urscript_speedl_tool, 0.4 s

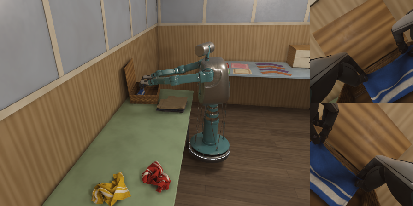R -169 919 2457, -50 87 6, -86 -50 9, 0, tips 13 33 124, 21 47 125, 4 49 127. L -183 908 2299, -46 84 29, 86 50 -9, 0, tips 15 -37 125, 17 -51 125, 6 -45 63. Base. Camera 1040, -1 43 90, 100 3 0

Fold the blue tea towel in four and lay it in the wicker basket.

speedl(in_tool([-0.001, -0.064, 0.019, 0.04, 0.01, 0.01]), a=5) # right
rq_move(255) # right
set_thumb([0.000, 0.000, 0.000]) # right
set_index([0.000, 0.000, 0.000]) # right
set_middle([0.000, 0.000, 0.000]) # right
speedl(in_tool([-0.005, 0.072, 0.019, -0.04, 0.00, -0.02]), a=5) # left
rq_move(255) # left
set_thumb([0.000, 0.000, 0.000]) # left
set_index([0.000, 0.000, 0.000]) # left
set_middle([0.000, 0.000, 0.000]) # left
set_base([0.000, 0.000, 0.000])
